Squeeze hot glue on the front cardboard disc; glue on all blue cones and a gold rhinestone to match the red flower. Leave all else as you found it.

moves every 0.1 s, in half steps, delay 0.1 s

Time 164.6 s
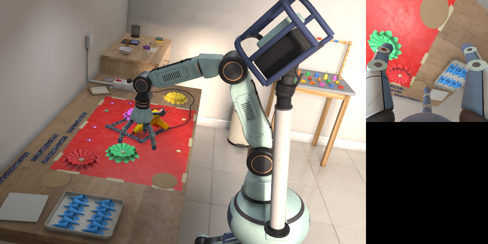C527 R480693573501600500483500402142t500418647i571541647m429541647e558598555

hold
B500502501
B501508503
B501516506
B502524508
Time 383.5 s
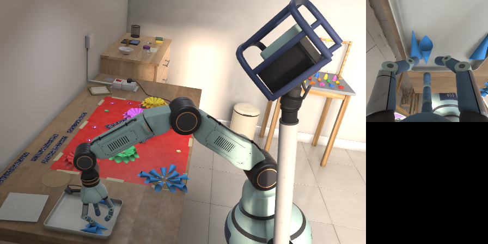C527 R455732495521598497559490580038t500472647i523514647m477514647e518630512

R500500500
R499502502
R498514506
R497524512
R499522514500504500500
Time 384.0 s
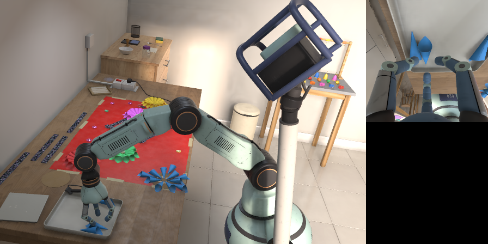C527 R454734496520598497560490580038t500472647i523514647m477514647e517632512

R499514514500508500500
R499510514500510500500
R497508514500512500500
R497506512500512500500
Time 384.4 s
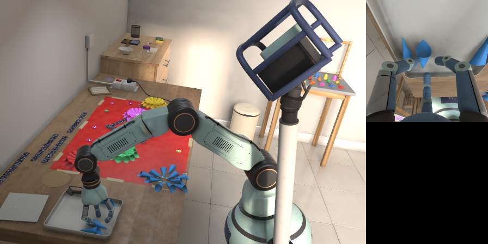C527 R454738499520598496564490576038t500472647i523514647m477514647e516633514

R496504509500508500500
R497504503500504500500
R494506498500502500500
R493504497
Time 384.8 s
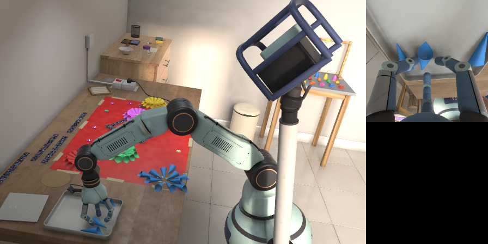C527 R453739500520598495568490572038t500472647i523514647m477514647e515634515

R492502499
hold
hold
hold
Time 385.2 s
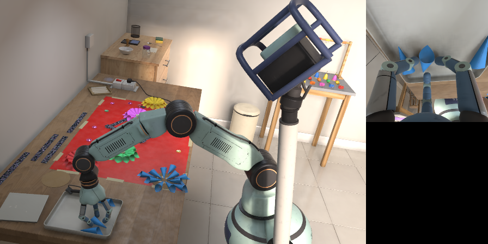C527 R452739500520598495568490572038t500472647i523514647m477514647e515635515

R496500499500510500500
R494500498500520500500
R494502498500522500500
R494502500500520500500
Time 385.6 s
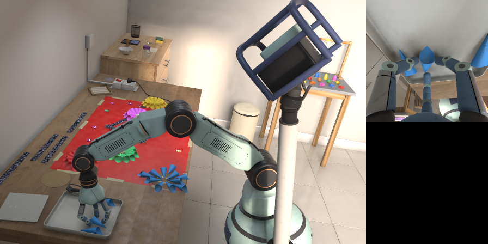C527 R451739500519598493576490564038t500472647i523514647m477514647e514635515

R496500500500514500500
R498500499
hold
hold
Rt500502501i499499501
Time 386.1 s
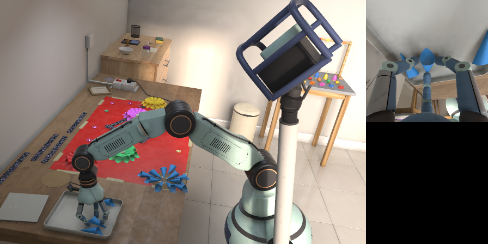C527 R450739499519598492580490559038t500472647i523514647m477514647e514635515

Rt500502500i497498499
Rt500502500
Rt500503500i497498499
Ri497498499
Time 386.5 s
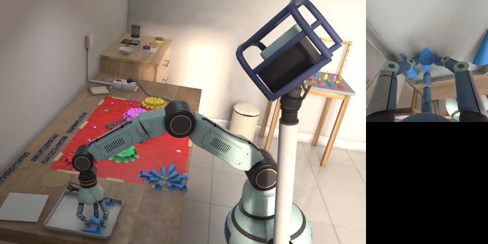C527 R450739499519598492580490559035t500475647i521512646m477514647e514635515

Ri497498499
Rt500502500i497498499
Rt500503500
hold
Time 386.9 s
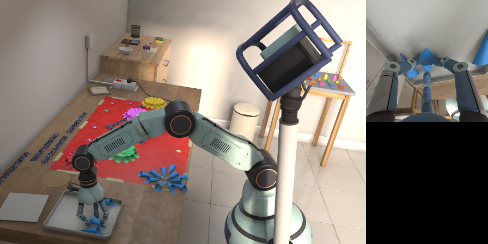C527 R450739499519598492580490559034t500476648i520512646m477514647e514635515

hold
Rt500502500
hold
R500498500
R500492500
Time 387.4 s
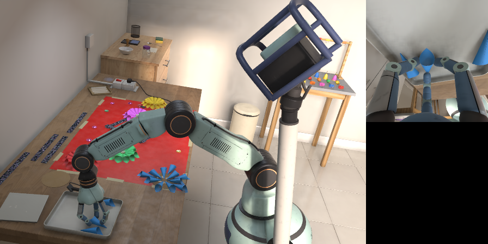C527 R450739499519598492580490559033t500476648i520512646m477514647e514635515

R500482500
R502464501
R505450509500502500500
R517448533500506500500
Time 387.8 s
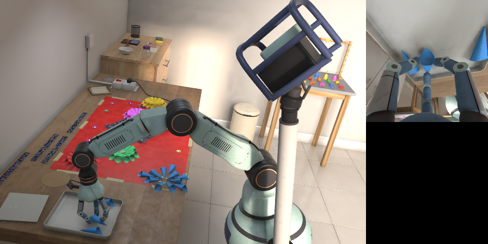C527 R451733500519598492580490559033t500476649i520512646m477514647e516631516

R532454565500510500500
R550470597500516500500
R560488619502520501500
R566498632502522501500
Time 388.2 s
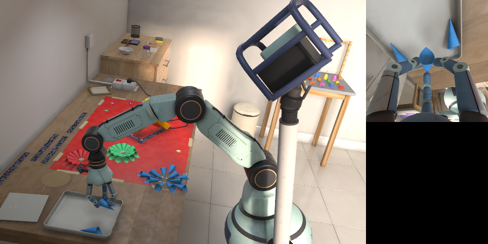C527 R459725516517598490585490551033t500477648i519512646m477514647e525619525

R566500632500524500500
R567500634501528498500
R568500632501528498500
R568500632503528499500
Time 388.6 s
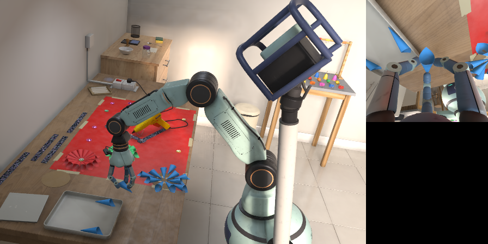C527 R474725545515598486594491533033t500477648i519512646m477514647e534612537

R567500634503528499500
R567500634501526498500
R566502632501524498500
R564510627501522498500
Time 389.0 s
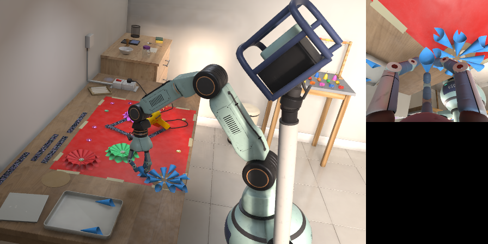C527 R489725574512598483599490513033t500477648i519512646m477514647e540610549

R555520610501518498500
R537538575501514498500
R519554540501510498500
R507546516
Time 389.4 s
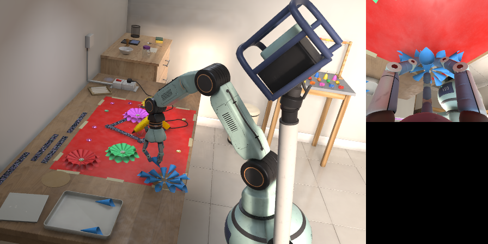C527 R499731594510598481599490500033t500477648i519512646m477514647e540615560

R500526504502502501500
R500510500
hold
hold
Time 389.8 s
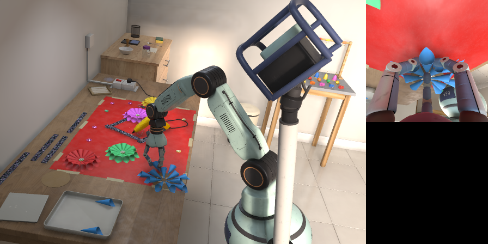C527 R500737596510598482599490498033t500477648i519512646m477514647e539617561

hold
R498508499
R496514499
R496516499
R497514501
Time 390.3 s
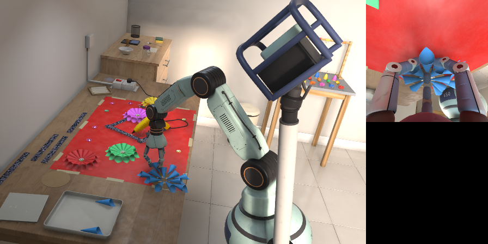C527 R499739595510598482599490498033t500477648i519512646m477514647e538618561

hold
R500502500
hold
hold
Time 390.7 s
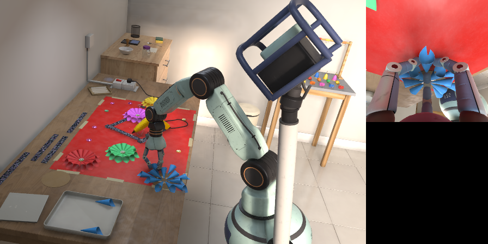C527 R499740596510598482599490498032t500477648i519512646m477514647e538619562

Rt500502500
hold
hold
hold
hold
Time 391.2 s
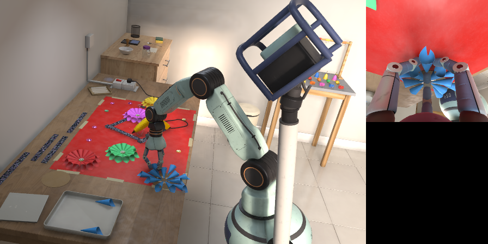C527 R499740596510598482599490498032t500477649i519512646m477514647e538619562

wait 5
Rt500501500i500499500
Rt500499500i501501500m499501500
R500498500t500496500i503502500m497502500
R500492500t500495500i505503500m496502500
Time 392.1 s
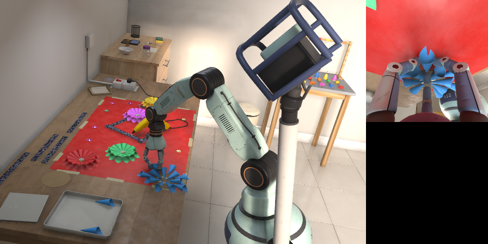C527 R499740596510598482599490498034t500476649i520512646m476514647e538619562

R500480500t500495499i504502500m499500500
R500462500500496500500t500496499i501500501m502499500
R498450495499490502500t500499498i500499501m503498500
R485448468497468507500
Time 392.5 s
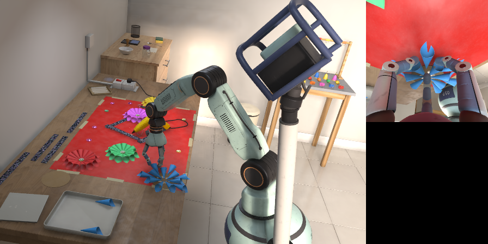C527 R499732595510598482600491502040t500471648i523514646m476514647e540615559

R471454437497444514500t500501499
R460470411499422519500t500501500
R454486400498406521500t500501500i501500500
R454496400497400523500
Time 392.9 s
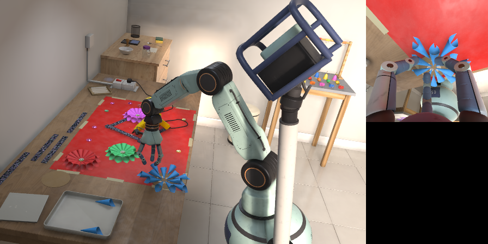C527 R491725578506599485584503555038t500472647i523513647m477513647e542608548

R454498404499396523500
R458500410502398522500
R460500411503398520500
R462500416503400519500
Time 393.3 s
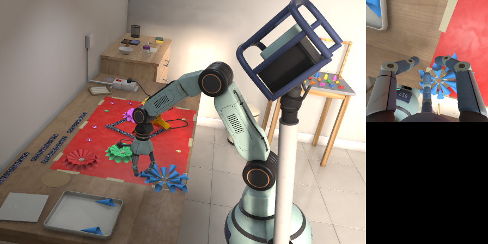C527 R481725557500599489518511598038t500473647i524513647m477513647e542606539

R462500418506398517500
R462500418508396518500
R462500416509396516500
R463500419511400515500
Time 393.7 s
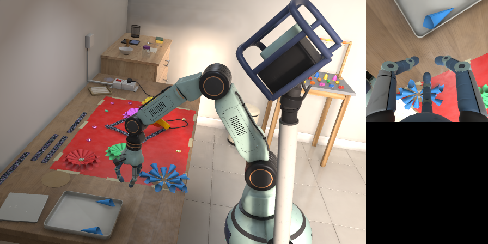C527 R472725539494600493443503582038t500473647i524513647m477513647e541606531

R462500416513396516500
R461500415514396514500
R459500413515398512500
R460500411517400511500
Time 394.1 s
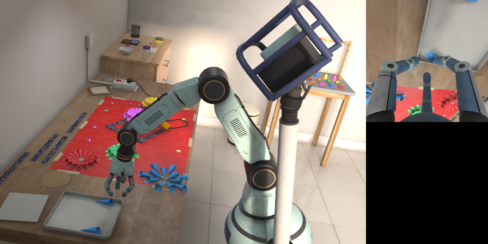C527 R464725521488599497402489518038t500473647i524513647m477513647e538607524

R458500406519398512500
R454502400520398510500
R451508396520400508500
R457522408519416506500
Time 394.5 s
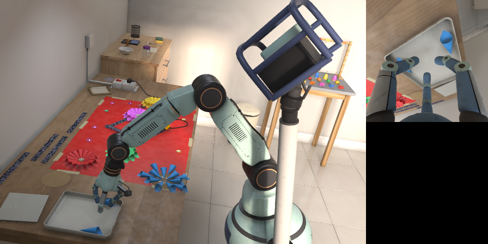C527 R453726499482598500419486443038t500473647i524513647m477513647e533612515

R468534425516432504500
R482532458509460504500
R494522489503486503500
R500510500
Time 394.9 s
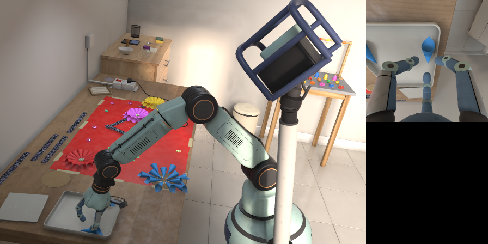C527 R449732489480598502443490418038t500473647i524513647m477513647e527618509

hold
hold
R502512505
R504524510
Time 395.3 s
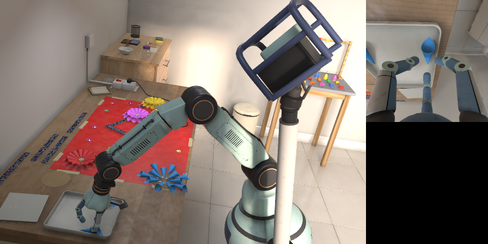C527 R449734489480598502443490418038t500473647i524513647m477513647e527618509

R503522514500496500500
R503514514500492500500
R504508512500490500500
R504508512500488500500
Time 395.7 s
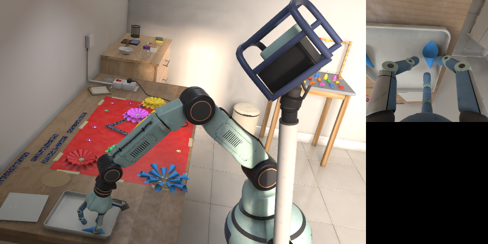C527 R450737492480598501448490415038t500473647i524513647m477513647e526619510

R504506510500490500500
R505506509500492500500
R506504502
R508504497500498500500
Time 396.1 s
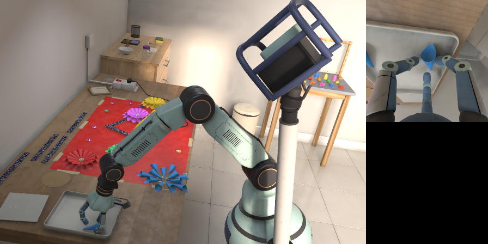C527 R451739494479598500453490412038t500473647i524513647m477513647e526619511

R508504497
R507504499
hold
R501500498
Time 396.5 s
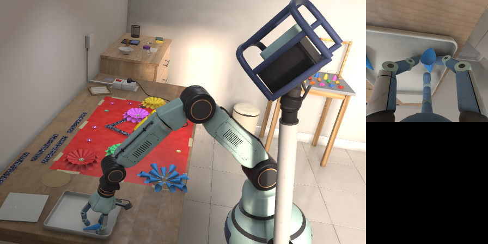C527 R452739493480598499453490412038t500473647i524513647m477513647e527619511

hold
hold
hold
hold
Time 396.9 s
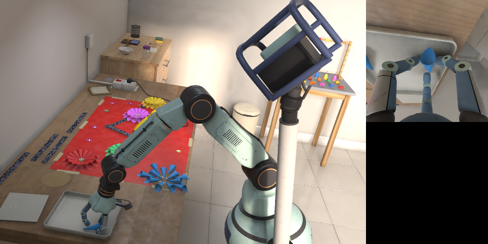C527 R452739493480598499453490412038t500473647i524513647m477513647e527619511

hold
R501500498500494500500
R500500496500488500500
R500498496500488500500
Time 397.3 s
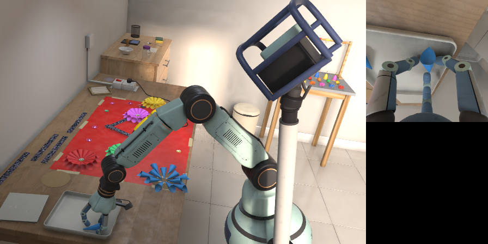C527 R452739493480598499457490410038t500473647i524513647m477513647e527619511

R499498497499488502500
R499500497
R500500500500498500500
R500500500
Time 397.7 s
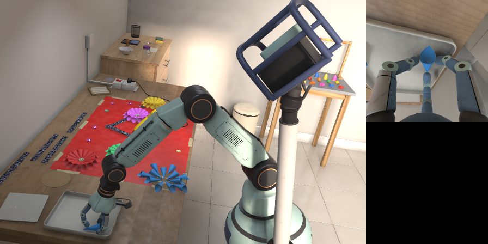C527 R452739492479598497462489408038t500473647i524513647m477513647e527618511

hold
Rt500502500i498499500
Ri496498499
Rt500502500
Rt500502500i496498499
Rt500502500i496498499
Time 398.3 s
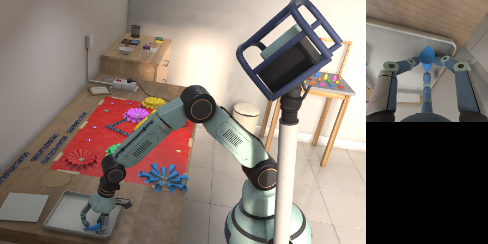C527 R452739492479598497462489408034t500475647i521512646m477513647e527618511

Rt500502500
Rt500502500i497498498
Ri497498499
Rt500502500
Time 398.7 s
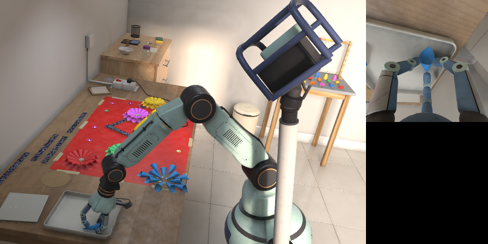C527 R452739492479598497462489408032t500476647i518511645m477513647e527618511

hold
Ri499498499
hold
hold
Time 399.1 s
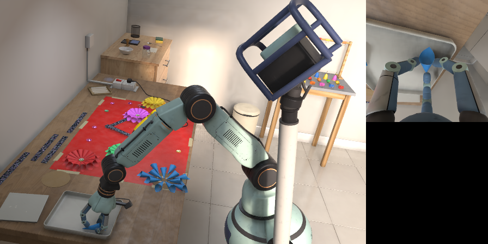C527 R452739492479598497462489408032t500476648i517511645m477513647e527618511

R500492500
R500480500
R502462501500502500500
R505448509499510497500
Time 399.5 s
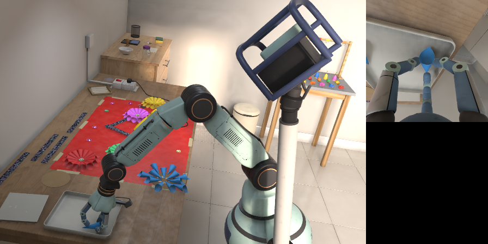C527 R452736492479598497462489408032t500476648i518511645m477513647e529616512

R522448537496532494500
R542456568493554491500
R555474593492578488500
R562492604494596487500
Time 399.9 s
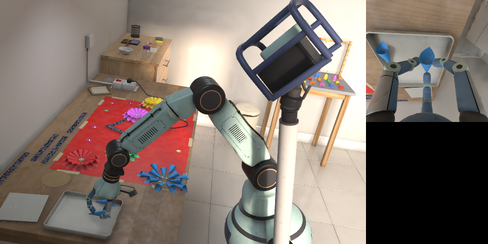C527 R459726503483599499435488425032t500476648i518511645m477513647e537608518

R564500605497602486500
R560500599498604488500
R558500596502606490500
R557502596504604491500
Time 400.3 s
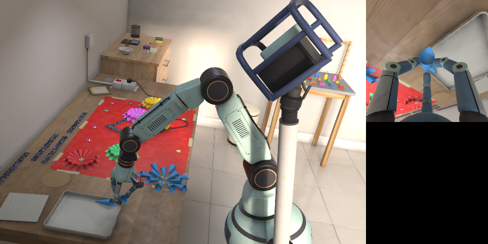C527 R473725525494600505400494493032t500476648i518511645m477513647e542604525

R558502596507604492500
R560502599511604494500
R561506602512600496500
R561516602514596497500
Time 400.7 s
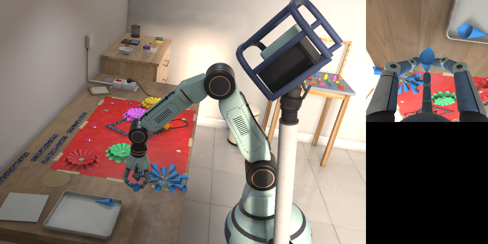C527 R486726547506599511424497565032t500476648i518511645m477513647e545603531

R547538577514578497500
R526556543513554499500
R509546516509530499500
R502526505504512500500
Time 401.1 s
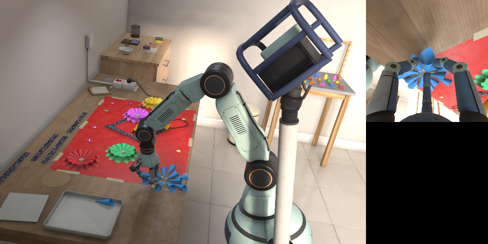C527 R495734561514598515466491594032t500476648i518511645m477513647e540607535

R500510500
R501504498
hold
hold
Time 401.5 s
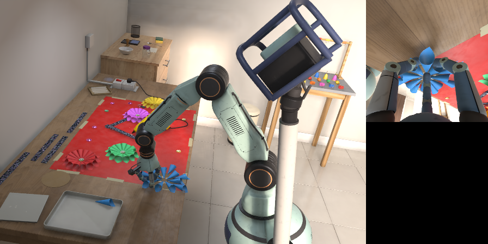C527 R495736561514598516469489594032t500476648i518511645m477513647e539608535

R499506502
R497514501499500502500
R497516501
R500514500
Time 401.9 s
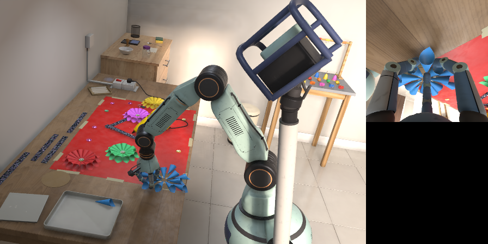C527 R495739561514598515469489594032t500476648i518511645m477513647e538609536

hold
R500502500
hold
hold
hold
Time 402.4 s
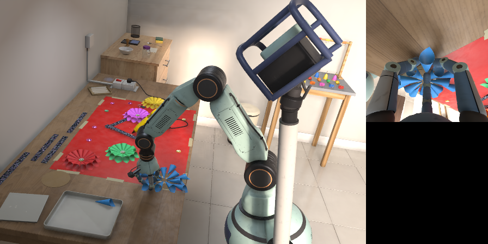C527 R495740561513598515469489594032t500476648i518511645m477513647e537609536

hold
hold
hold
hold
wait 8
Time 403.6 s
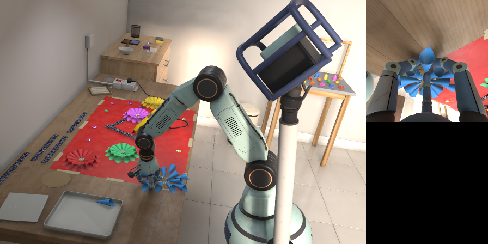C527 R495740561513598515469489594032t500476648i518511645m477513647e537609536

hold
hold
hold
hold
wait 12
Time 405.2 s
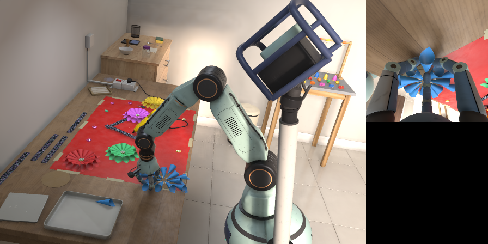C527 R495740561513598515469489594032t500476648i518511645m477513647e537609536

hold
hold
hold
hold
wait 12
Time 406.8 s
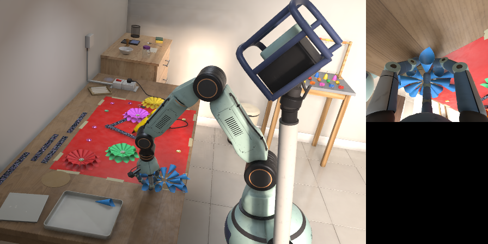C527 R495740561513598515469489594032t500476648i518511645m477513647e537609536

hold
Rt500501500i500499500
Rt500499500i501500500
R500498500t500497500i502501500m498501500
R500492500t500497500i503502500m499501500
R500482500i502501500m501500500
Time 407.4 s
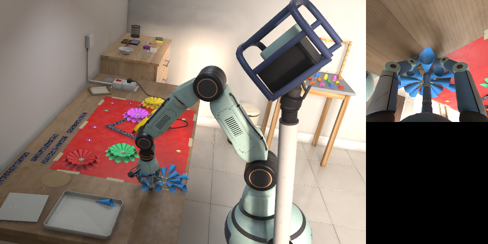C527 R495739561513598515469489594034t500474648i519512645m476514647e538609536

R500464500500498500500t500498500i502501501m501500500
R495450496498490499500t500499499i502501501
R476448480494464500500t500500499i502501501
R453454462489434500500i502501501
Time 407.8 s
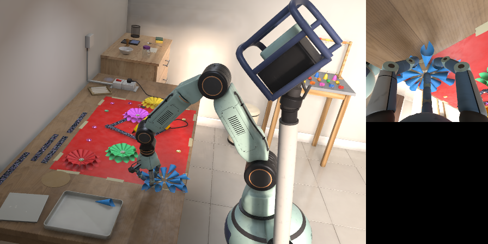C527 R493731560512598515462491592037t500472647i521513646m477514647e543604534

R441472448488414502500
R436486444488404502500
R435496446492400503500i501500500
R435500446494398504500
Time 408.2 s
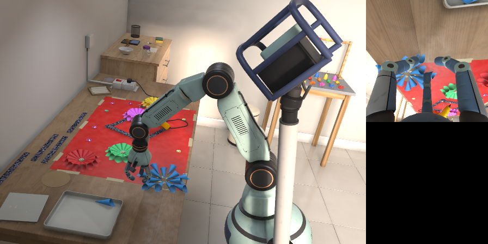C527 R480725549502599512413496550038t500473647i523514647m477514647e542605530

R439500448498400506500
R437500447499396508500
R437502447503398510500
R435508446506402511500
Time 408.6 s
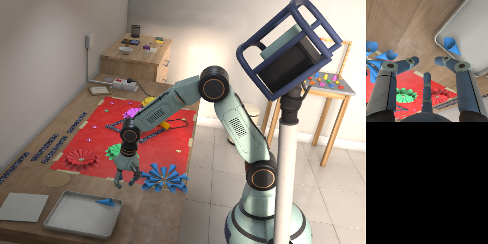C527 R466725538490599507403492476038t500473647i523514647m477514647e538607527

R437524447507410509500
R447536455508424507500
R469532475506454507500
R490520492502482505500
